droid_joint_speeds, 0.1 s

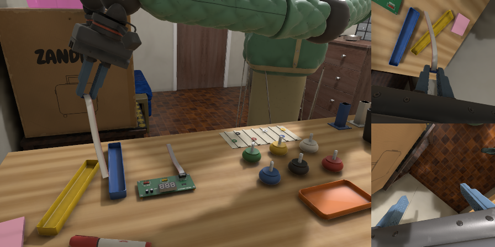R joints 12 110 -27 116 102 -68 17, 536 -664 1029, 0 0 -100, 1 100 0, 110. L joints 83 -16 -74 44 68 -73 -72, 945 -409 1049, 28 -31 -91, 71 -57 41, 16. Torso joints 693. Camera 1380 -53 1216, -87 -28 -41, -31 95 2

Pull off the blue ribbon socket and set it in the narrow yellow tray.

[0.00, 0.01, 0.00, 0.00, 0.01, -0.01, 0.00, 0.00, 0.00, 0.03, -0.05, 0.06, 0.02, 0.24, -0.93, 1.00, -0.005]
